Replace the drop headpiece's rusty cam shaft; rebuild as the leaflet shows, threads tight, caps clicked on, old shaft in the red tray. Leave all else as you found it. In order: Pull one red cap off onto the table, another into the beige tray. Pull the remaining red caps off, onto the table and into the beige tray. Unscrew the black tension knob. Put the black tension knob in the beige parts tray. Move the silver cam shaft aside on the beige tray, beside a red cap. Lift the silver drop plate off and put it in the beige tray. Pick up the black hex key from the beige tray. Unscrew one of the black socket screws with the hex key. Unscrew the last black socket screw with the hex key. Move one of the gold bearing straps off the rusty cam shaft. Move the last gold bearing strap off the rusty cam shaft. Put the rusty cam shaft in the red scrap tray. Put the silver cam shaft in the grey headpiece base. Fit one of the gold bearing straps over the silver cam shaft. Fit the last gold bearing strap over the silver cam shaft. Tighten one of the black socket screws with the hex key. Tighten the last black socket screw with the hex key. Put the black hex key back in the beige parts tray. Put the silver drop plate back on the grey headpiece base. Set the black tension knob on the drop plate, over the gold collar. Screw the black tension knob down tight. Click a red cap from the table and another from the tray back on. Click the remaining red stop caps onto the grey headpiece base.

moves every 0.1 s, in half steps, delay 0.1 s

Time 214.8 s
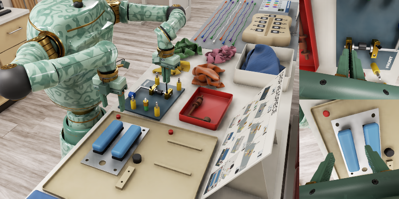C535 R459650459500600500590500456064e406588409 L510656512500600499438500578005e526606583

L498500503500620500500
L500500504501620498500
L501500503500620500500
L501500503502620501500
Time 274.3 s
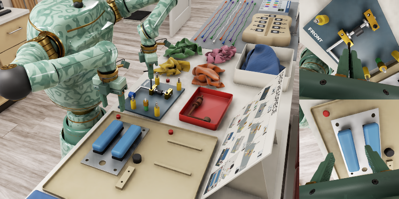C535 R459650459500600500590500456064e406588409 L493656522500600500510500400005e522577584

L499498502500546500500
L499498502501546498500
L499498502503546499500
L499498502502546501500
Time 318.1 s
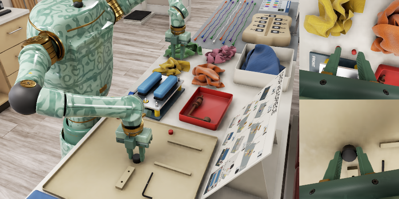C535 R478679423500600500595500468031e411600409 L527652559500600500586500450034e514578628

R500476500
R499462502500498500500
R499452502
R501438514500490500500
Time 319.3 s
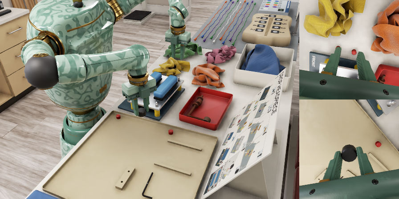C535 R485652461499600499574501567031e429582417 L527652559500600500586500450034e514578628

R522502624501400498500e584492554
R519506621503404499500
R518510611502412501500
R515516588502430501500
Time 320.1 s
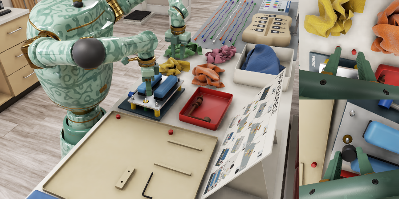C535 R490657493500600499493501600031e452582435 L527652559500600500586500450034e514578628

hold
hold
R483508497
R470518496503500499500
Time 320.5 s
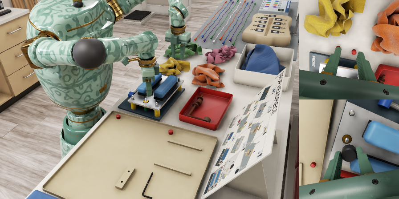C535 R489658493500600499493501600031e451583435 L527652559500600500586500450034e514578628

R476522497
R489522498
R497520501
R499516502
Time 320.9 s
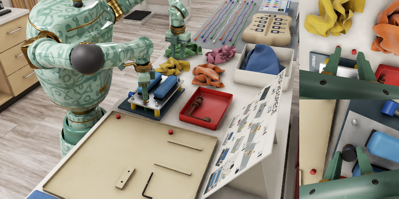C535 R486663493500600501493499600031e451586433 L527652559500600500586500450034e514578628

hold
hold
hold
R499502502500548500500
R499502502500596500500
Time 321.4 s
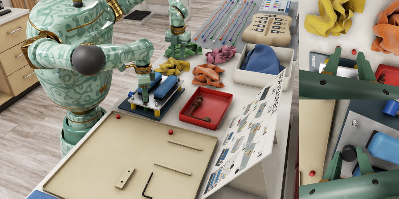C535 R486664493500600501496499600031e451587433 L527652559500600500586500450034e514578628

R499502502500618500500
R499502502500620500500
R499502502502620501500
R497502501502620501500
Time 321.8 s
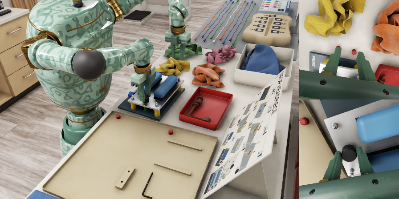C535 R486664493500600500573500569031e451591432 L527652559500600500586500450034e514578628

R497502501502620501500
R497502501502618501500
R497502501502618501500
R497502501502618501500
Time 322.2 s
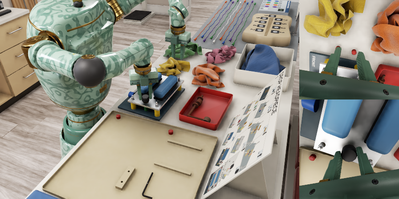C535 R486664493500600500599500489031e451597430 L527652559500600500586500450034e514578628

R497502501502620501500
R497502501502620501500e498540496
R497502501502620501500
R497502501502618501500
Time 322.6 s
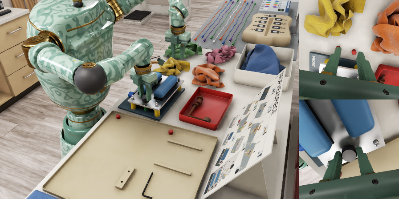C535 R486664493500600500555500417031e450603430 L527652559500600500586500450034e514578628

R497502501502620501500
R497502501502620501500
R497502501502620501500
R497502501503620499500
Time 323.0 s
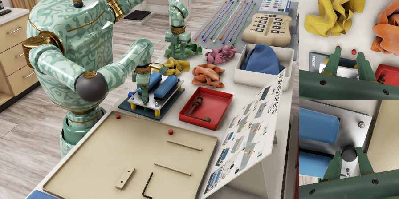C535 R486664493500600500472500404031e450610430 L527652559500600500586500450034e514578628

R497502501503620499500
R497502501503622499500e494548506
R497502501503618499500
R497502501503620499500e495534504
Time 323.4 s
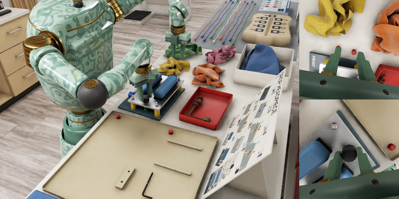C535 R486664493500600500408500460031e449618431 L527652559500600500586500450034e514578628

R497502501503620499500e498518503
R497502501502612501500e497510501
R497502501500572500500
R497502501500526500500
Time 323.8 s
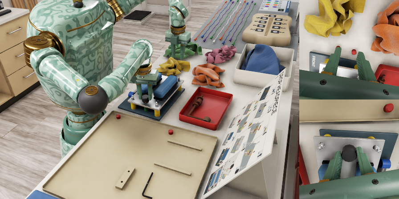C535 R486664493500600500408500539031e449621432 L527652559500600500586500450034e514578628

hold
hold
R500498500
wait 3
R499500502500500500510
R497500501500500500505
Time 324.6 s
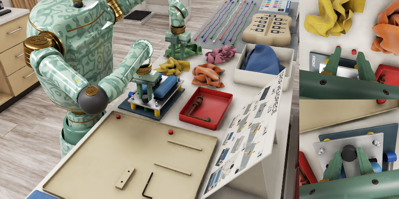C535 R486664493500600500410500543031e449621432 L527652559500600500586500450034e514578628

R497502501
R497500501500502500500
R500496500500484500500
R501490498500438500500
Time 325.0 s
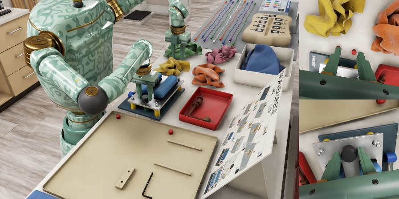C535 R486664493500600500410500543036e449620432 L527652559500600500586500450034e514578628

R501486498500398500500
R500486500500384500500
R500490500500382500500
R498494499500384500500
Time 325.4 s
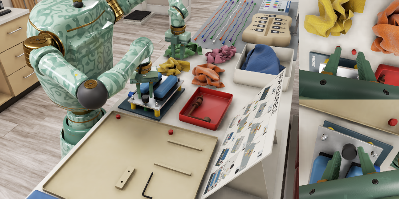C535 R486662493500600500404500472036e450611430 L527652559500600500586500450034e514578628

R498498499500382500500
R500498500500382500500
R500498500500382500500
R499498502500382500500
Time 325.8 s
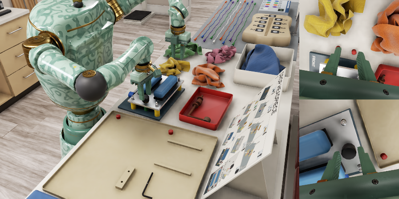C535 R486661493500600500459500409036e450604430 L527652559500600500586500450034e514578628

R497500501501382498500
R498498499501382498500
R500498500500382500500
R500498500500382500500
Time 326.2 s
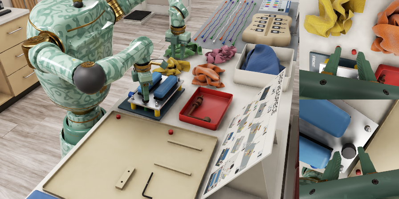C535 R486661492500600500544500410036e450597430 L527652559500600500586500450034e514578628

R500500500500382500500
R500498500498382499500
R499498502498382499500
R499498502500382500500
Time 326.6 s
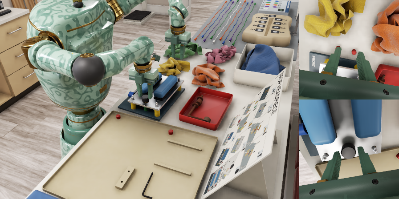C535 R486661493500600500597500476036e451591431 L527652559500600500586500450034e514578628

R500500500500382500500
R498498499500382500500
R497500501500384500500
R500502500500384500500
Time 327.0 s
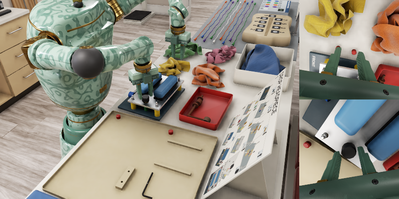C535 R486661493500600500581500559036e450586432 L527652559500600500586500450034e514578628

R500508500500380500500
R500514500498382499500
R499514502498400499500
R499506502500444500500
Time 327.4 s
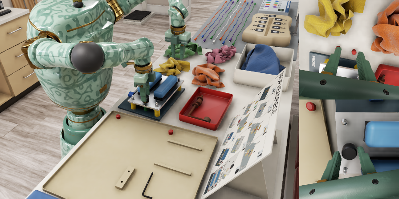C535 R486664493500600500508500600036e451584434 L527652559500600500586500450034e514578628

R498502499
R498500499
hold
R499498502500500500464
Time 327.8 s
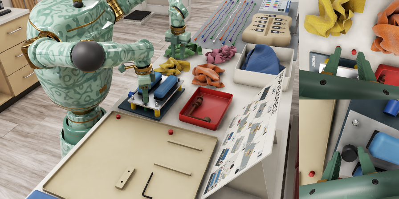C535 R486664493500600501493499600036e451584434 L527652559500600500586500450034e514578628

hold
hold
hold
R498498499500518500500
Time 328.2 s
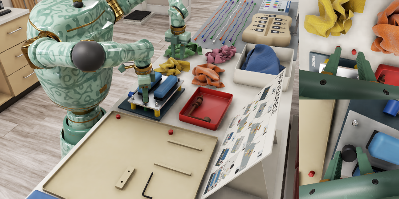C535 R486664493500600501493499600030e451584434 L527652559500600500586500450034e514578628

R498498499500562500500e500518496
R497498498500602500500
R497498498500618500500
R498498499500616500500
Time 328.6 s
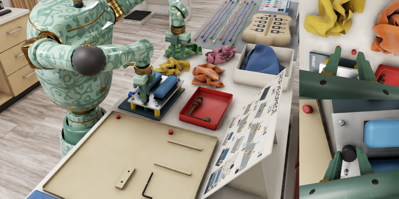C535 R486664493500600500553500585030e451588433 L527652559500600500586500450034e514578628

R498498499500616500500
R498498499500620500500
R498498499500620500500
R498498499502618501500
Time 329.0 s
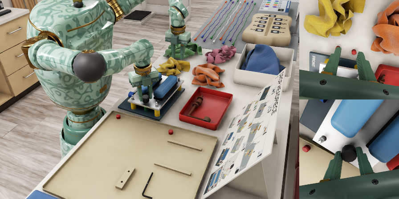C535 R486664493500600500599500514030e451592431 L527652559500600500586500450034e514578628

R498498499502618501500
R498498499500618500500
R498498499500618500500
R498498499500620500500
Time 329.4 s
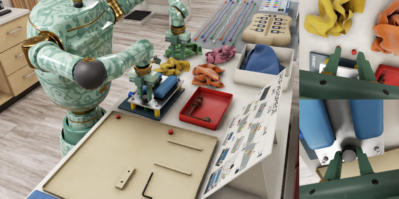C535 R486664493500600500575500433030e451598430 L527652559500600500586500450034e514578628

R498498499500618500500
R498498499500618500500
R498500499500618500500
R499500497500620500500
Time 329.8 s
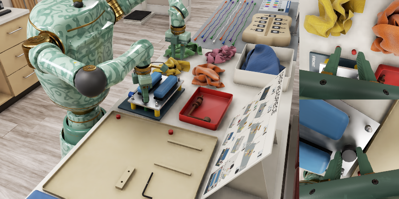C535 R486665493500600500497500400030e450604430 L527652559500600500586500450034e514578628

R499500497500618500500e496540500
R499500497500618500500
R499500497501618498500
R499500497500618500500
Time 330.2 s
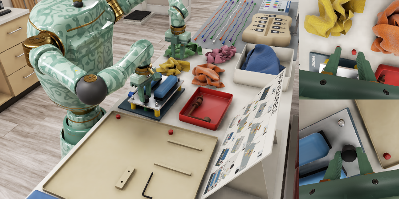C535 R486665493500600500421500438030e449612430 L527652559500600500586500450034e514578628

R499500497500618500500
R499500497500620500500
R499500497500618500500
R498500496500600500500
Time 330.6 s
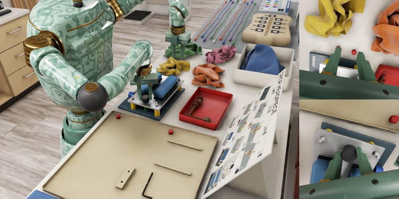C535 R486665493500600500402500521030e449620431 L527652559500600500586500450034e514578628

R498500496500554500500
hold
R498500496498502499500
hold
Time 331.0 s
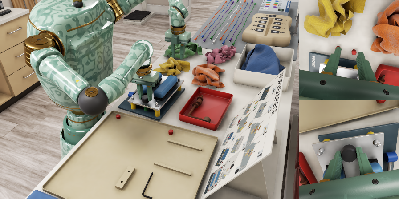C535 R486665493500600500410500544030e448622432 L527652559500600500586500450034e514578628

hold
R498500499500500500500
hold
hold
hold
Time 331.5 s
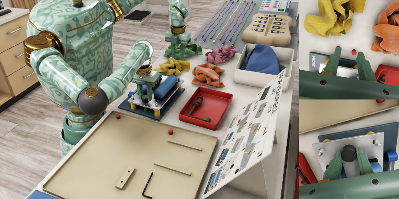C535 R486665493500600500411500545030e449622432 L527652559500600500586500449034e514578628

R498500499500500500500
hold
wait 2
R498500499500498500510
R498498499500496500506
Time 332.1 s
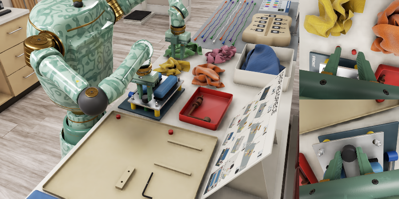C535 R486665493500600500411500546039e448622432 L527652559500600500586500450034e514578628

R498498499
R498500499498496499500
R498498499498492499500
R499492502500456500500
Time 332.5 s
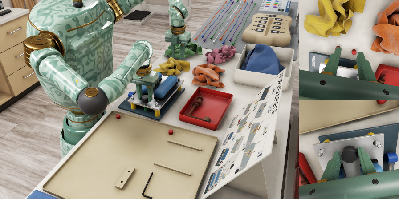C535 R486664492500600500410500543036e448621431 L527652559500600500586500450034e514578628

R499484502500412500500
R500484500500386500500
R500488500500382500500
R498494499500382500500
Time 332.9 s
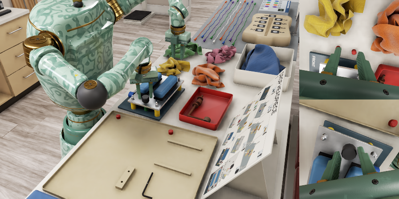C535 R486662493500600500405500470036e449613430 L527652559500600500586500450034e514578628

R497496501500382500500
R499498502500384500500
R500498500500382500500
R500498500500384500500
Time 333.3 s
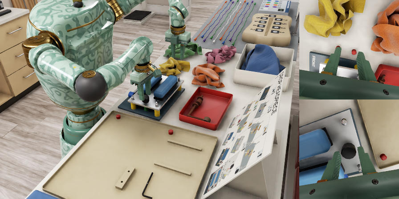C535 R486662493500600500462500408036e450605430 L527652559500600500586500450034e514578628

R498498499500382500500
R497500501500382500500
R499500502500384500500
R500498500500382500500
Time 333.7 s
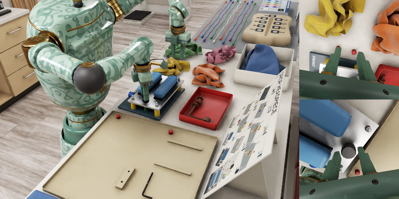C535 R486662493500600500546500411036e450598430 L527652559500600500586500450034e514578628

R500498500498382499500
R500498500500384500500
R497498501500382500500
R498498499500382500500
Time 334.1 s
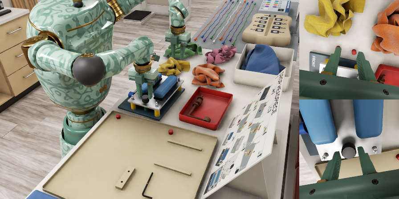C535 R486662493500600500598500478036e450592431 L527652559500600500586500450034e514578628

R500498500500382500500e501482505
R499498502500382500500
R499500502500382500500
R498502499500382500500
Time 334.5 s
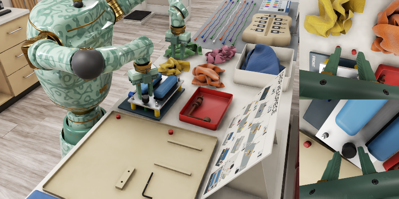C535 R486662493500600500579500561036e450588432 L527652559500600500586500450034e514578628

R500506500498382499500
R500510500498382499500
R500514500500386500500
R497512501499426502500
